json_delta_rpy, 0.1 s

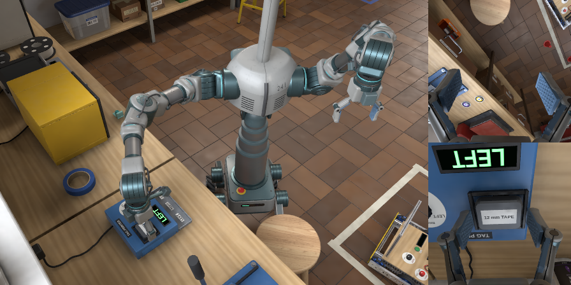R 625 -447 76, -1 0 -100, 81 59 -1, 72. L 495 182 386, 0 0 -100, 0 100 0, 96. Base. Camera 1290 -272 1146, -69 5 -72, 6 100 0

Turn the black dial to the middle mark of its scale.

{"right": {"position": {"x": -1.3, "y": -0.7, "z": 8.9}}, "left": {"position": {"x": -0.3, "y": 0.0, "z": 0.2}}}
